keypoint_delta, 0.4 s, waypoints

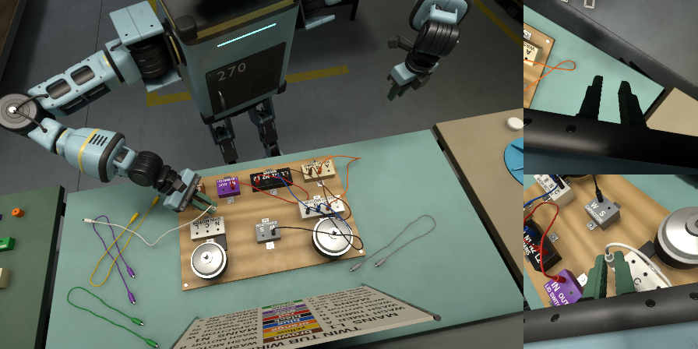R -184 803 333, 70 67 -25, -34 0 -94, 12. L 360 682 629, -7 99 13, 89 1 46, 23. Base. Camera 916, -4 88 48, 100 5 0

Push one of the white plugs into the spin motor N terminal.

R497526467501494487508494509 B500500500
